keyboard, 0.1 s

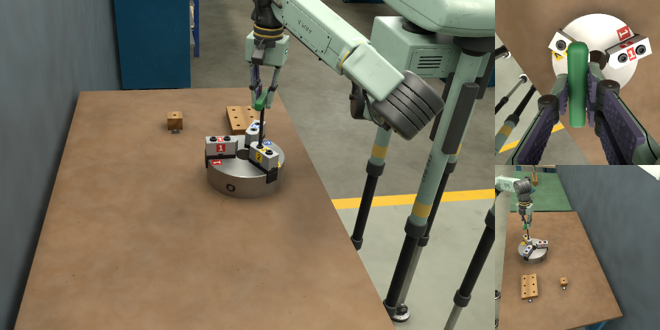R 60 481 994, 0 100 0, -95 0 30, 17. Base. Camera 1544, 3 55 83, 100 -5 0

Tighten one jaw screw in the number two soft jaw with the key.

> e12 x17
